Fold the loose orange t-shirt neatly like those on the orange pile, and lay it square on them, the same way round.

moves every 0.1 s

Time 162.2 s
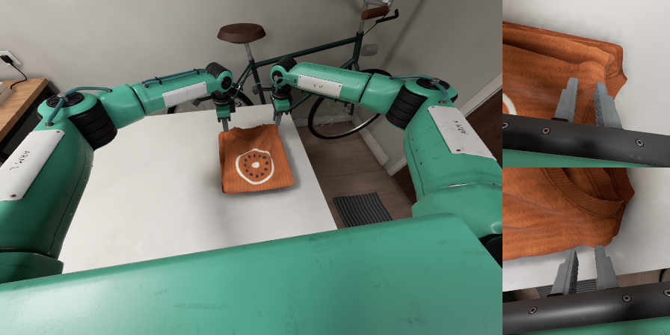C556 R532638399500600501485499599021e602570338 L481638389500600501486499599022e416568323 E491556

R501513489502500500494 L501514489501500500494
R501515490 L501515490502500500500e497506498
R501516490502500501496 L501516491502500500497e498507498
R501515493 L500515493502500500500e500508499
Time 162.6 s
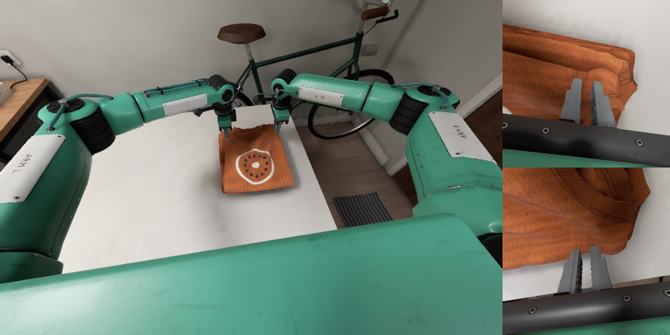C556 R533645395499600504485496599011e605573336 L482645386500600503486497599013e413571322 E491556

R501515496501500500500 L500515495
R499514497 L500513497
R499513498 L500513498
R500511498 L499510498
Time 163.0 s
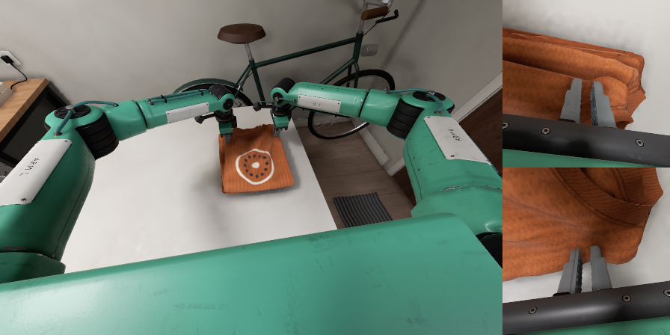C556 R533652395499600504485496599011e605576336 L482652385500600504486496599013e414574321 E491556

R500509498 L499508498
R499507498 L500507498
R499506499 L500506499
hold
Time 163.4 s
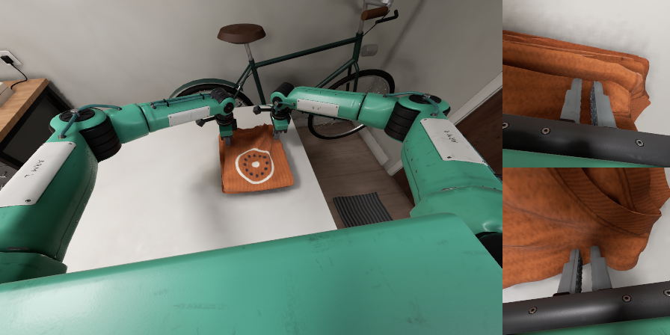C556 R533655394499600504485496599011e605578336 L482655385500600504486496599013e414577321 E491556

L499500499
hold
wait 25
R500501499502500500500 L500501499502500501500
R500503499504500501500 L500502499504500501500
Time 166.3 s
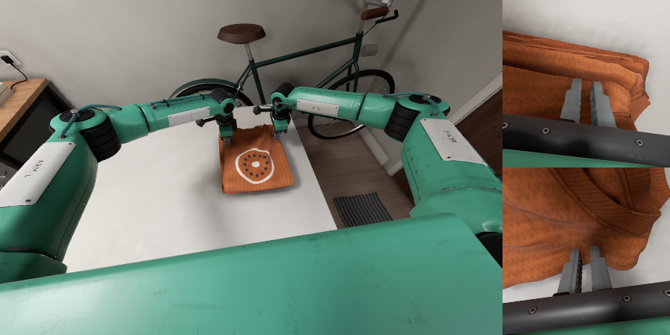C556 R533655394499600505485495599011e605578336 L482655385499600505486495599013e414577321 E491556

hold
L499501499
R499500501 L499501501
R499500503500500499511 L499500503500500500510
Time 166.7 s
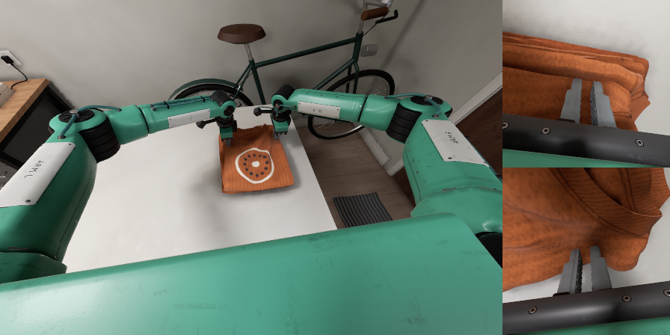C556 R533656395498600507485492599011e606578335 L482656385499600507486492599013e414577321 E491556

R499500504 L499499504
R499499504501500500516 L499499504501500500511
R499499504 L499499503
R499499504500500500509 L498499503500500500509
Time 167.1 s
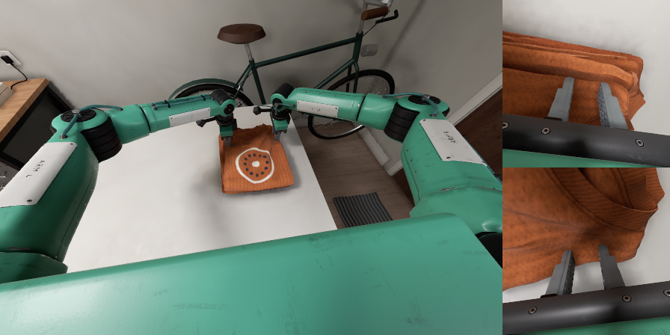C556 R533656397499600508485492599030e605578336 L482655387499600508486492599031e415577321 E491556

R498499504 L498499504
R498499504500500500509 L499500504500500500509
R499499504 L499500504
R499499503500500500509 L498499504500500500509
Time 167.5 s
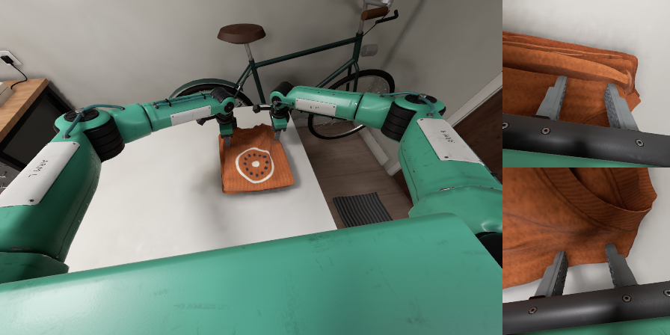C556 R532656399499600508485492599047e603578337 L482655389499600508486492599047e416577322 E491556

R499499503 L498499503
R499500504500500500508 L499499503500500500508
R498499504 L499499504
R498499504501500500508 L499499504501500500509
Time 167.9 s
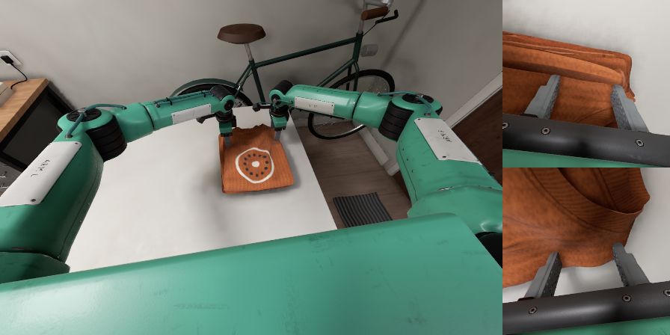C556 R532656401499600507485493599064e601578337 L481655391499600507486493599064e417577322 E491556

R499499504 L499500503
R500499503500500500506 L499499503500500500506
L499499502
R499499500
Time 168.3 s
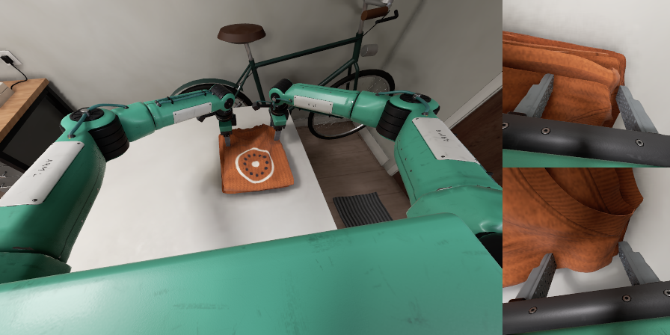C556 R532656402499600507485493599078e600578337 L481655393499600507486493599078e418577322 E491556

hold
hold
hold
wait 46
R500495499 L499497499
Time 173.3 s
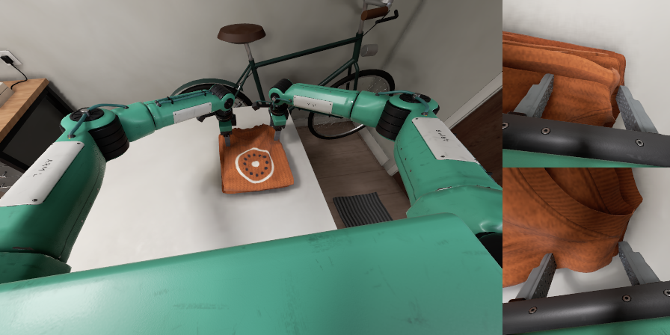C556 R532655402499600507485493599078e600578337 L481655393499600507486492599078e418577322 E491556

R500490499499500499497 L499494499499500500500e504496502
R500487499499500499496 L500491498
R499486498499500500500 L500490498499500499500
R500485497498500500503 L499490498
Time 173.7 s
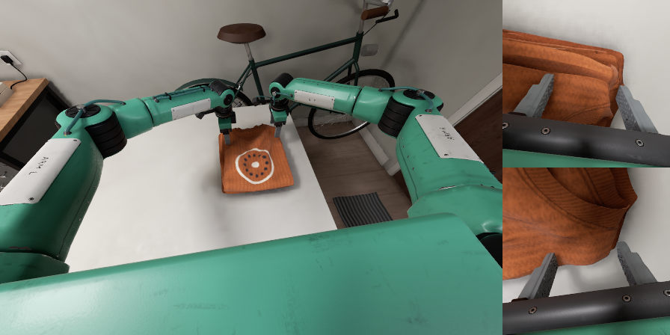C556 R532650402499600505485495599076e601576338 L481651393499600506486494599078e418575323 E491556

R500484497498500500500 L499490498499500500500
R500485498498500499500 L500489497498500500500
R499485497498500499500 L500489497498500499500
R499486497498500500500 L499489497498500499500
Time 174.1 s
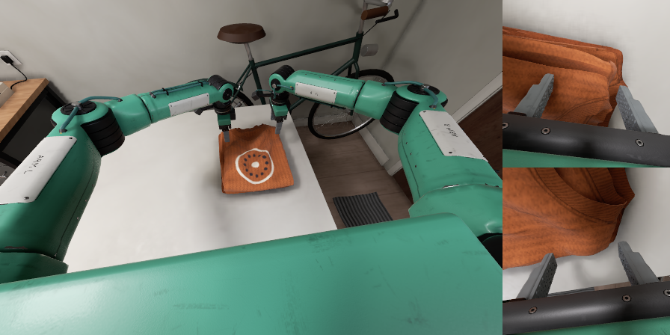C556 R532644401500600502485498599077e601573338 L481647392500600503486497599078e417573323 E491556

R500488497498501500494 L498489497498500500500
R500491496498507500500 L499489497498500500500
R499492495499513500490 L499489497498500500503
R498492493500515500500 L498489496
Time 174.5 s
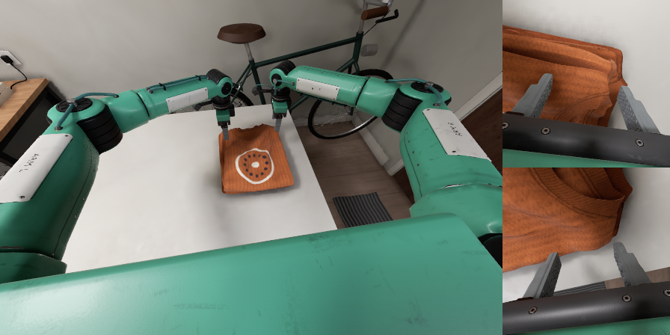C556 R532640400500600500498500600066e601572338 L480643391500600500486500599081e417571323 E491556

R497492490500516499494 L498489496
R496493487500517499500 L497490495
R494493486500518500494 L496490494500500499505
R494493484500518500500e503497499 L494490493
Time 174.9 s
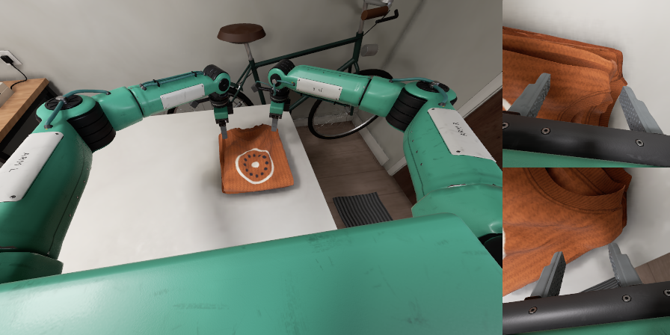C556 R530638395500600500524500597054e603571338 L479639390500600500486500599086e414569322 E491556

R493494482500518500494e502496500 L494490492e492493498
R493494480500518500500 L494490490
R492494479500518500494 L492489489500500500505
R492494478500518500500 L491490488
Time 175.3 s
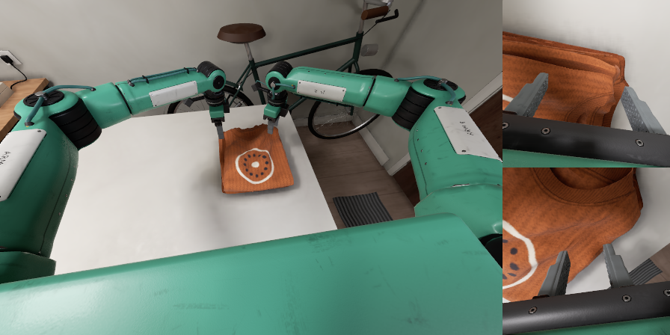C556 R527635387500600500549500587042e605569337 L476634386500600500486500599091e409566321 E491556

R491495478500518500494 L490491488500499500503
R491496478499518500500 L490491487
R492496477499519500494 L489491486
R492497478500518500500 L489491485
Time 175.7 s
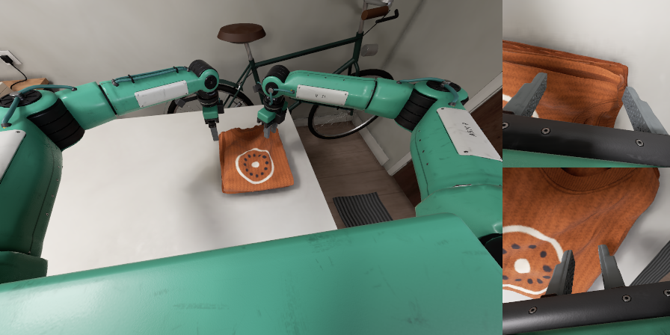C556 R524634377500600500571500570030e607570336 L472631380500600500485500599094e402564318 E491556

R492497479500518500495 L489491485500501500505
R493498480500517500500 L488492485
R494498481500517500495 L488493484
R494498483500516500500 L488494483
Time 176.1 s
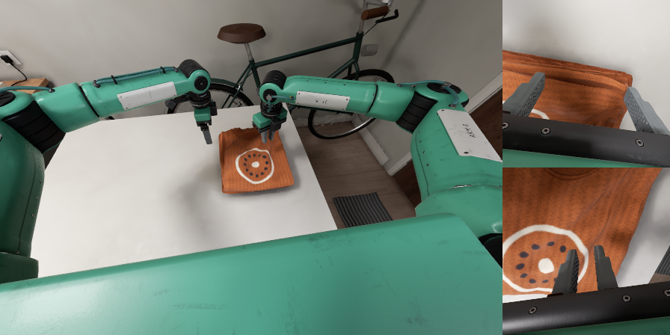C556 R521633369500600500587500549020e608571336 L467628374500600501486499599099e395562315 E491556

R495499485499515500500 L488494483499499500504
R495500486499513500500 L488495484e488495493
R495501487500510501496 L488495484500500500500
R496503488500508501500 L488495484
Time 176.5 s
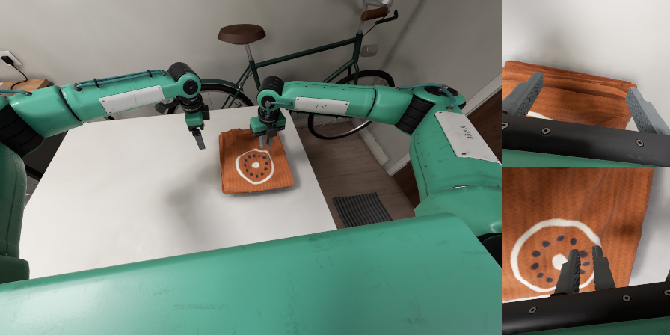C556 R519634364499600500594501533016e608572336 L461627367500600500485500599103e387561311 E491556

R497505488499508501500 L488496484500500500504
R497506490500507501500 L489496486
R497506491500507501497 L489497486
R498506491500506501500 L490497486
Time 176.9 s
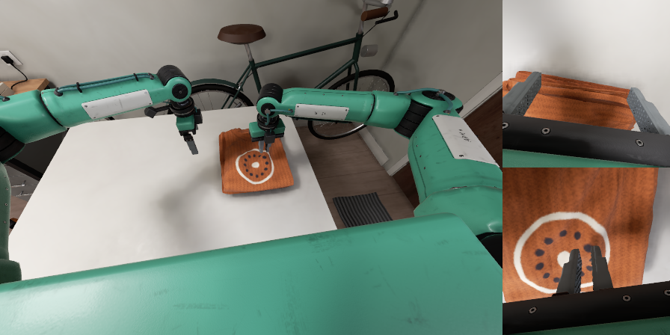C556 R517637360497600500597503522013e608575335 L456626361500600500485500599107e381561306 E491556

R498506492500506501500 L491497487500500500503
R498506493500505500500 L492497488
R498505494500504500500 L493498490
R499502496500503500500 L496499493
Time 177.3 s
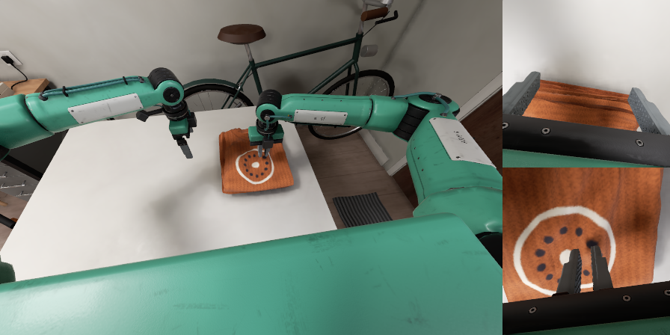C556 R516640358497600500599503515013e608577335 L453625357500600501485500599110e377560303 E491556

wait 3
L500499499
hold
L500499500
hold
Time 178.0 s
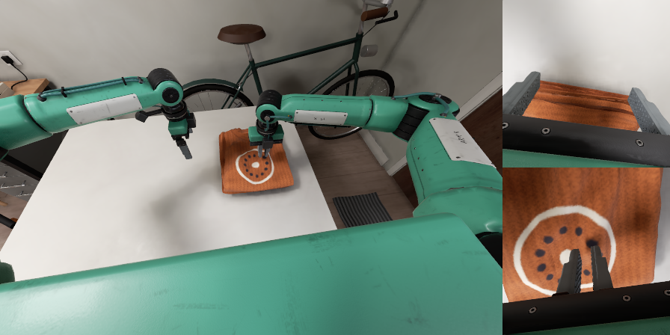C556 R516640358497600500599503515013e608577335 L453625357500600500485500599110e376560302 E491556

hold
hold
R501503499
R501507499
R502511499
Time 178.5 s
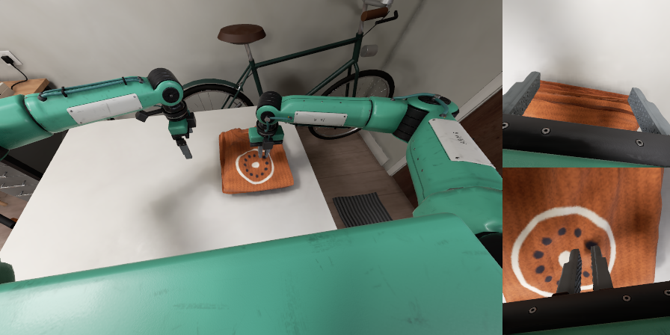C556 R517641358497600500599503515013e608577335 L453625357500600500485500599110e376560302 E491556

R502513499
R502514500
R502514500
R502514500
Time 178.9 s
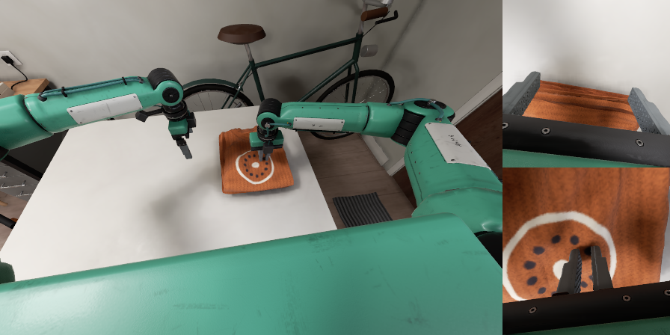C556 R518648358497600500599503515013e608580334 L453625357500600500485500599110e376560302 E491556

R502514500500500500497
R502511500
R502508500
R501504499
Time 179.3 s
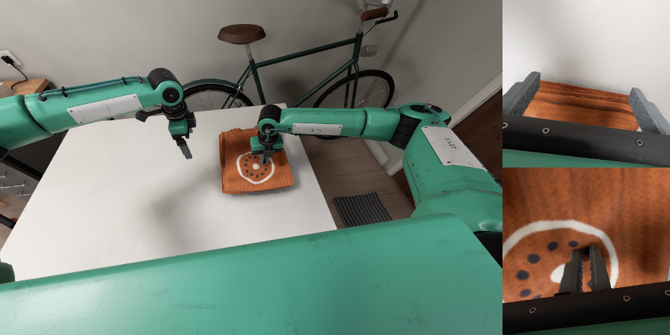C556 R518653358497600500599503515010e608583333 L453625357500600500485500599110e376560302 E491556

hold
R500500499
hold
R500500499500500501503
hold
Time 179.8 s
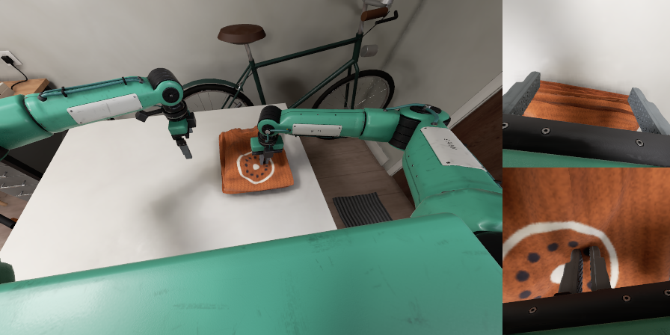C556 R518653358497600500599503515013e609583333 L453625357500600500485500599110e376560302 E491556

R501499499500500500500
R501499499500500500497
hold
hold
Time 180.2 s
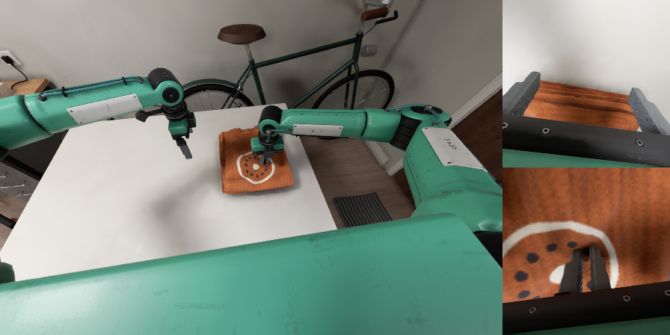C556 R518653358496600499599504515010e609583333 L453625357500600500485500599110e376560302 E491556

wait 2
R500502499
R500504499500500501500
R500505499
R500504500500500501500
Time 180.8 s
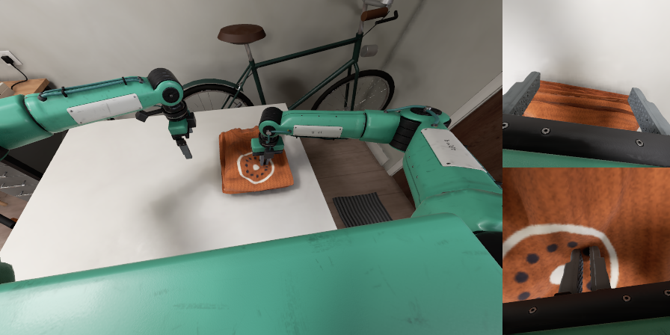C556 R518655358495600499599505515010e609584333 L453625357500600500485500599110e376560302 E491556

hold
hold
R498500498
R496500498500500500512
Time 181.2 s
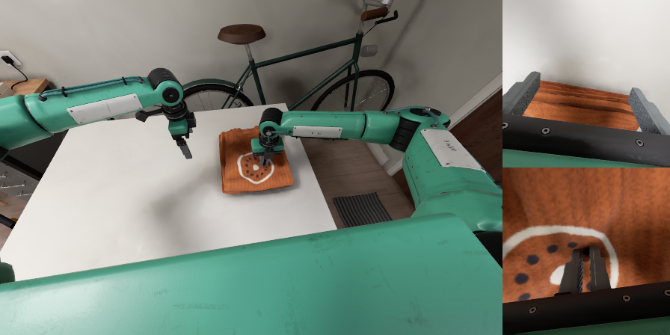C556 R518655358495600499599505515010e609584333 L453625357500600500485500599110e376560302 E491556

R495500498
R495499499500500500518
R495499499
R495500498500500500510
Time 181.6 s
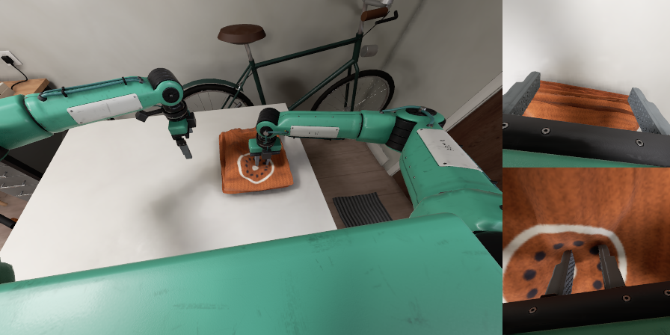C556 R516655358495600499599505515030e607585333 L453625357500600500485500599110e376560302 E491556

R495500498
R495500498500500500509
R495499499
R495499499500500500510
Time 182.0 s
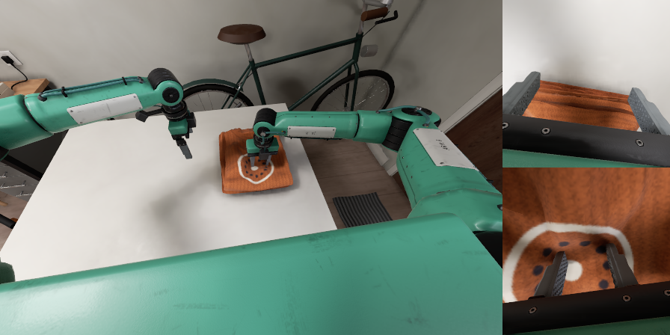C556 R514655358495600499599505515048e605585334 L453625357500600500485500599110e376560302 E491556

R495499498
R495500498501500500509
R495500499
R495500499500500500510
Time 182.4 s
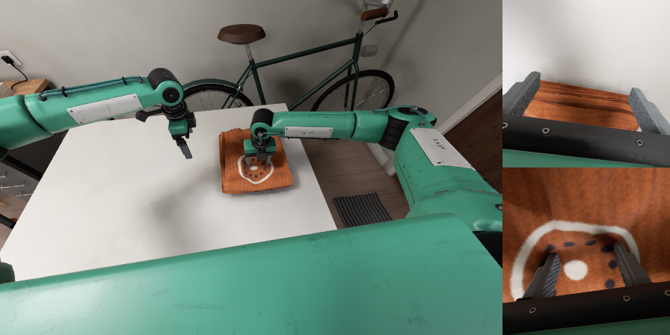C556 R511655357495600500599505515067e603585335 L453625357500600500485500599110e376560302 E491556

R495499498
R495499498500500501510
R494499498
R495500498500500500509
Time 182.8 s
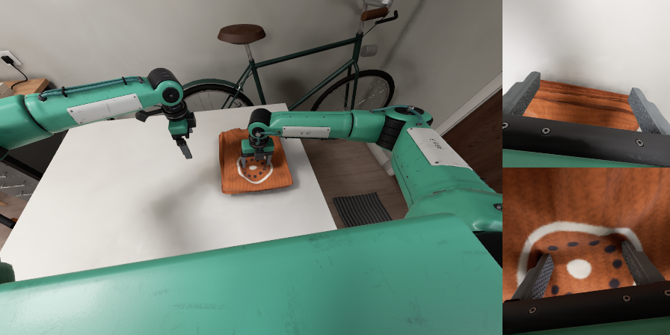C556 R509655357495600499599505515085e601586335 L453625357500600500485500599110e376560302 E491556

R495500499
R494500499500500500510
R494499498
R495499498500500500507
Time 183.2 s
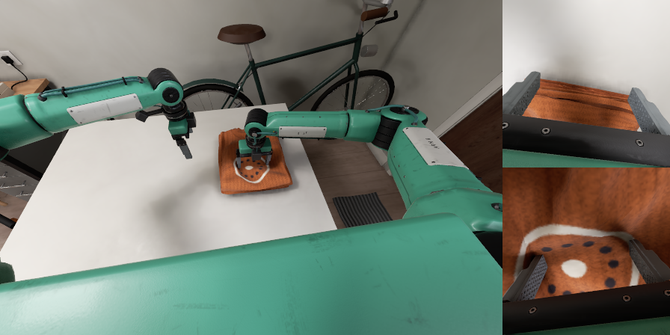C556 R507655357495600499599505515103e599586336 L453625357500600500485500599110e376560302 E491556

hold
R499500499
hold
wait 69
R501499499
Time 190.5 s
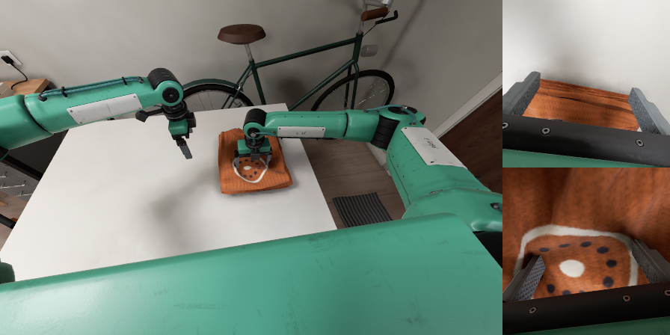C556 R506655357495600499599505515109e599586336 L453625357500600500485500599110e376560302 E491556

R503499499500500499500
R504499499e500496502
R504499499501500499500
R505498499501500498500
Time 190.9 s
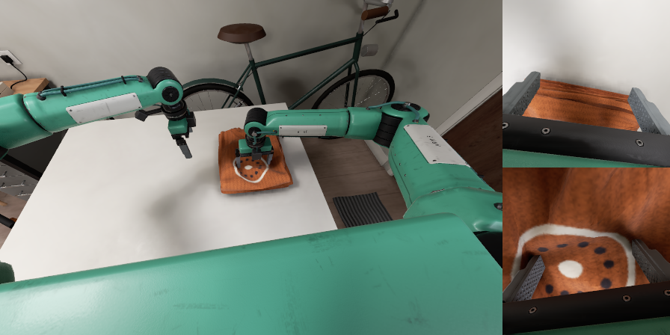C556 R508654357497600500599503515109e599584337 L453624357500600500485500599110e376560302 E491556

R505498499
R505499499
R505499499
R505498500
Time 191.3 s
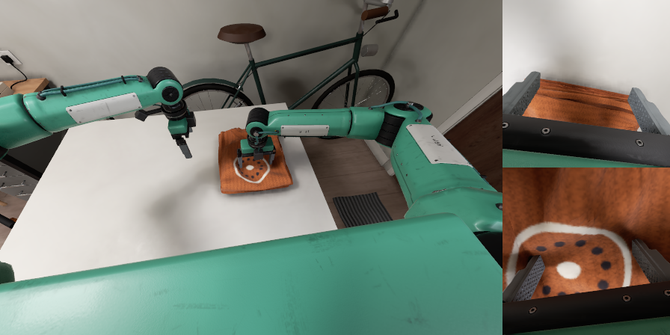C556 R510654357498600500599502515109e601583336 L453624357500600500485500599110e376560302 E491556

R504497500
R503496499
R502494499500500499500
R501489499
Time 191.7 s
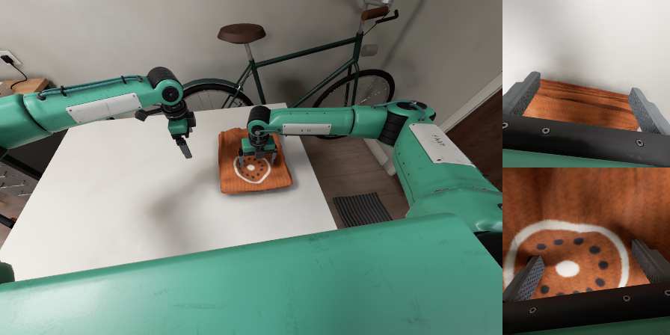C556 R511652357499600500599501515110e601583336 L453624357500600500485500599110e376560302 E491556

R500485499
R501483499500500499500
R501483499
R500482499
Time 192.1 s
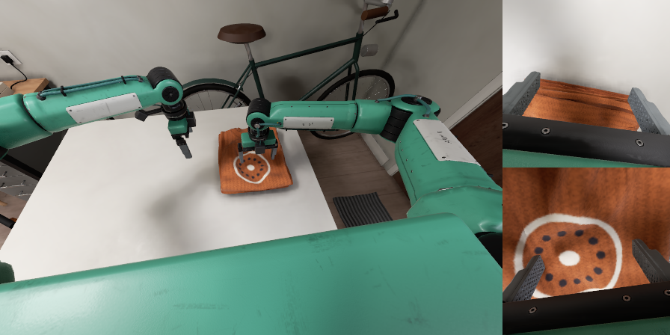C556 R511645357500600500599500515110e602579337 L453624357500600500485500599110e376560302 E491556

R501482499
R501482499
R501482499
R501481499
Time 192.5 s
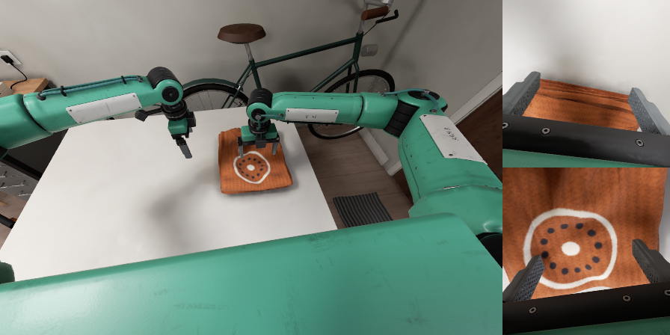C556 R512637357500600500599500515110e602576337 L453624357500600500485500599110e376560302 E491556

R501482500
R500488500
hold
hold
hold
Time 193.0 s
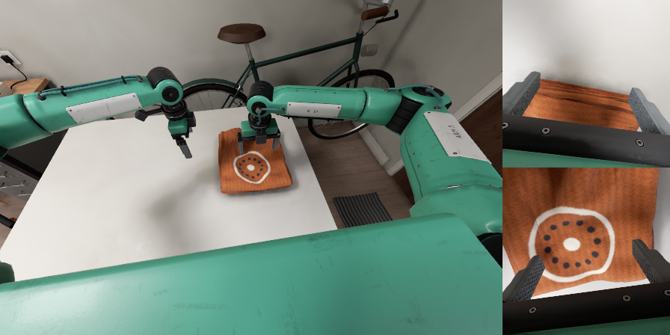C556 R512633357500600500599500515110e603574338 L453624357500600500485500599110e376560302 E491556

hold
R508496495 L498497494
R515492492 L494495488
R520488489 L492493484e490494491
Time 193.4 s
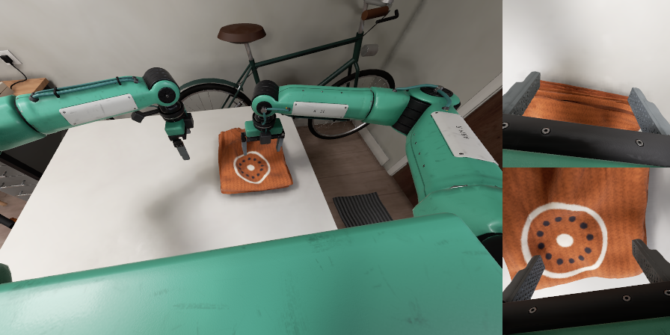C556 R516631355500600500599500515110e606573336 L451623354500600500485500599110e375560301 E491556

R522487488 L491492483
R525487487 L490491481
R528485486 L488491480
R531484485e527488485 L487491478
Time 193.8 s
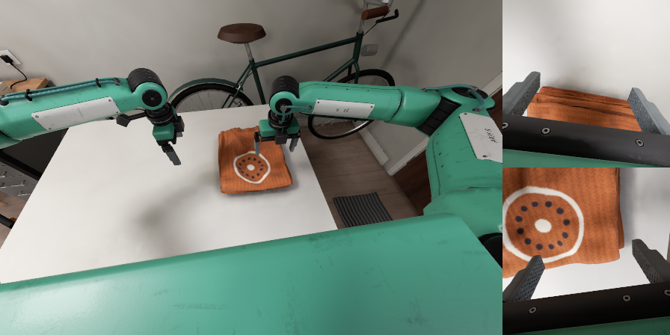C556 R527625349500600500599500515110e617570332 L446619346500600501485499599110e369557295 E491556

R532483484 L487490476
R532483484 L486490475
R533483484 L486490476
R533482484 L486489476
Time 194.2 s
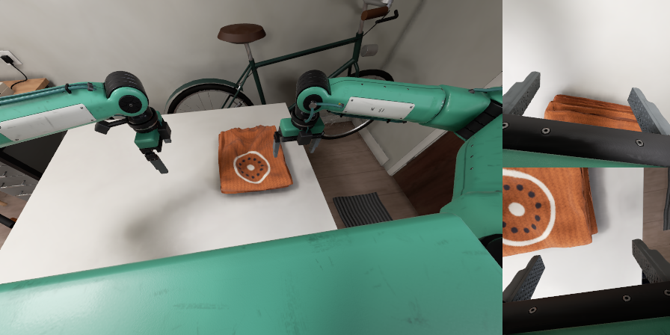C556 R541618343500600500599500515110e630565323 L440616336500600501485499599110e361556286 E491556

R532483484 L487490477
R531484484 L487491477
R528485486 L487491478
R525486487 L489492481
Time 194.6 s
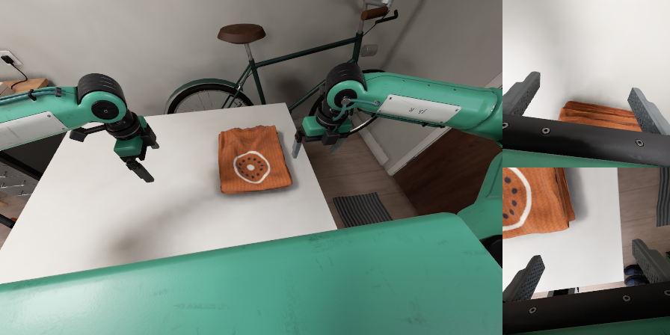C556 R554611337500600500599500515110e642562312 L434612327500600501485499599110e355554277 E491556

R523487488 L490493483
R521489490 L491493485
R517491492 L493494487
R509495495 L496497492
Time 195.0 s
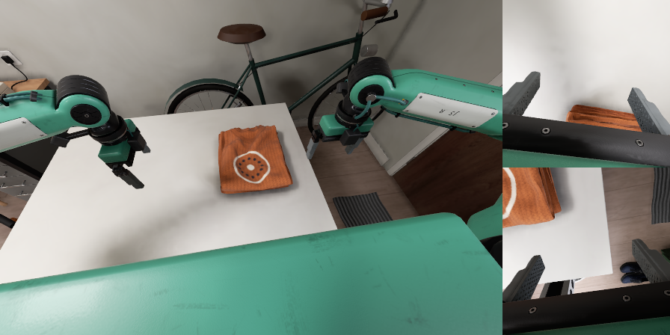C556 R562607333500600500599500515110e649560302 L431609322500600501485499599110e352554270 E491556

hold
hold
hold
R498502501500504500500 L504501501e503497506
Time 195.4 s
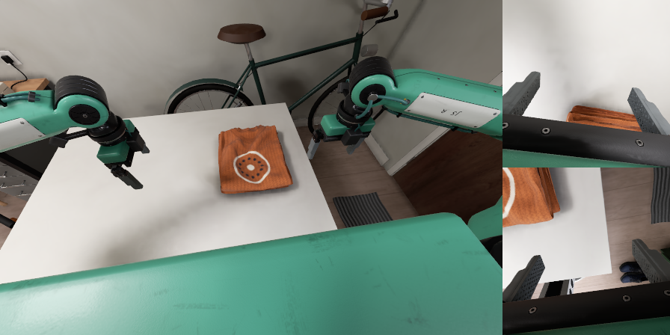C556 R562607333500600500599500514110e650560302 L430610321500600500485500599110e352554270 E491556

R495504503500508500500 L508503504
R493506505500510500500 L511505507
R493507506500511500500 L512506508
R492508507500512500500e491500511 L513506509
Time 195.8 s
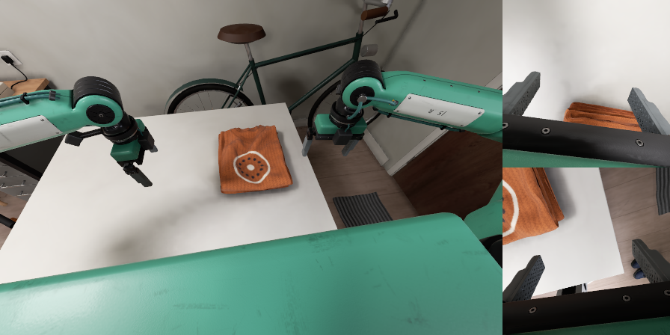C556 R559610336500600500600500498110e647561305 L435612325500600500485500599110e354554275 E491556

R491509507500513500500 L514507509
R490509508501514500500 L515508510500500500500
R489510508501515500500 L516508511
R489511509500516500500 L517508512
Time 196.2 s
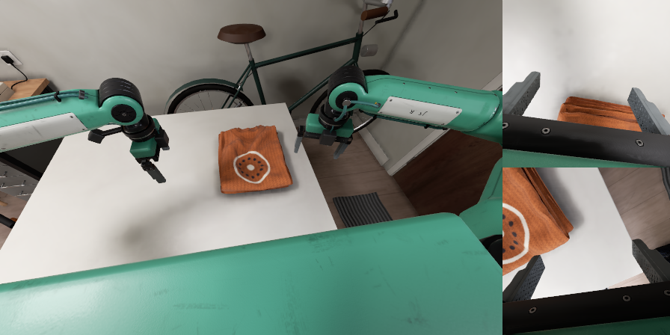C556 R555615340500600500597500477110e644562310 L442616330500600500485500599110e359555283 E491556

R489511510500517500500 L517509512
R488512510500517500500 L518510513
R487512510500518500500 L519510513
R487512510500519500500 L520510513e518504521
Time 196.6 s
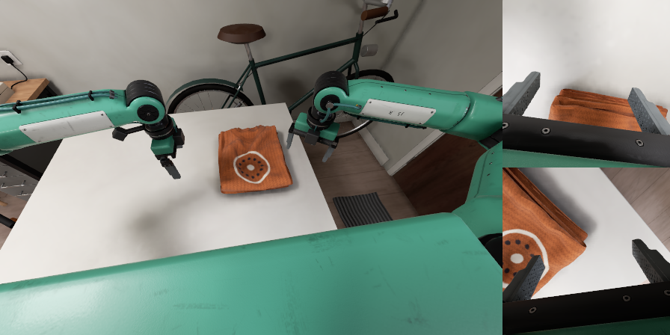C556 R550620345500600499587500451110e639565315 L450621336500600500485500599110e366558292 E491556

R487513511501519500500 L520510514e519501521
R487513510501518500500 L519509514
R487512510500518500500 L519510514
R488511511500518500500 L519510513
